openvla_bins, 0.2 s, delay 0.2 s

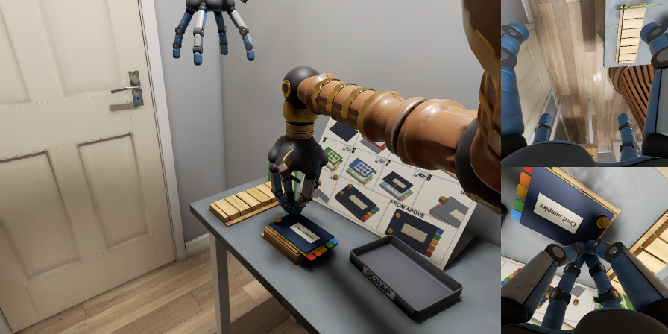R 107 91 749, 1 90 44, -37 -41 83, 2, tips 0 -10 181, 13 0 181, 0 11 181, -12 1 182. L -107 -320 875, 0 90 44, 97 10 -21, 195, tips 0 110 179, 110 0 179, 0 -110 179, -110 0 179. Base. Camera 496, 0 -89 -45

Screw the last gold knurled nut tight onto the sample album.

129 131 129 127 82 105 0 128 138 120 114 128 115 127 114 115 142 128 115 128 128 128 128 128 128 255 128 128 128 128 128 128 128 128 128 128 128 128 128 128 128
